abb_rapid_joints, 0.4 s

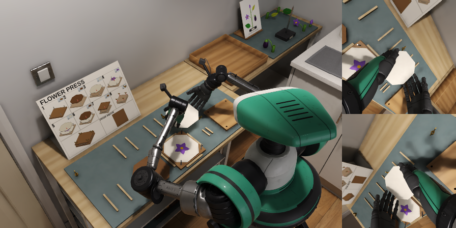R joints 46 44 -28 108 66 -84 124, 545 -129 149, 20 88 -43, 36 -47 -80, 30, tips 55 104 75, 27 143 97, 4 154 101, -18 145 97, -40 123 85. L joints 70 20 -63 99 55 -78 153, 535 -103 148, 21 -88 -43, -36 -48 80, 29, tips 56 -104 74, 27 -143 97, 5 -153 102, -18 -144 97, -39 -120 88. Torso joints 254. Base. Camera -199 653 1173, 51 -48 -71, -68 -73 0
T_ROB_R: MoveAbsJ [45.9,43.6,-27.9,108.4,66.3,-84.1,124.1], vmax, fine, tool0;
T_ROB_R: g_MoveTo 29.7;
T_ROB_R: Set_thumb [55.5,103.8,74.7];
T_ROB_R: Set_index [26.8,143.5,96.9];
T_ROB_R: Set_middle [4.3,153.5,101.4];
T_ROB_R: Set_ring [-17.8,145.4,96.8];
T_ROB_R: Set_little [-39.8,123.2,84.7];
T_ROB_L: MoveAbsJ [70.4,20.5,-62.6,99.0,55.0,-77.5,153.0], vmax, fine, tool0;
T_ROB_L: g_MoveTo 29.5;
T_ROB_L: Set_thumb [55.6,-103.5,74.1];
T_ROB_L: Set_index [26.7,-143.1,97.0];
T_ROB_L: Set_middle [4.5,-152.9,102.2];
T_ROB_L: Set_ring [-17.7,-144.4,97.4];
T_ROB_L: Set_little [-39.2,-120.5,88.4];
Set_torso [253.6];
Set_base [0.0,0.0,0.0];

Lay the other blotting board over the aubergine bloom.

T_ROB_R: MoveAbsJ [41.7,40.8,-32.6,125.7,58.8,-86.6,140.5], vmax, fine, tool0;
T_ROB_R: g_MoveTo 28.7;
T_ROB_R: Set_thumb [55.6,104.2,75.0];
T_ROB_R: Set_index [26.9,143.0,97.2];
T_ROB_R: Set_middle [4.2,150.5,105.1];
T_ROB_R: Set_ring [-17.1,141.2,101.6];
T_ROB_R: Set_little [-39.9,123.2,84.7];
T_ROB_L: MoveAbsJ [62.0,38.7,-57.4,123.4,58.1,-79.2,156.8], vmax, fine, tool0;
T_ROB_L: g_MoveTo 28.2;
T_ROB_L: Set_thumb [55.6,-103.6,74.0];
T_ROB_L: Set_index [26.7,-143.0,97.1];
T_ROB_L: Set_middle [4.8,-150.1,105.2];
T_ROB_L: Set_ring [-16.9,-140.8,102.1];
T_ROB_L: Set_little [-40.3,-123.0,84.8];
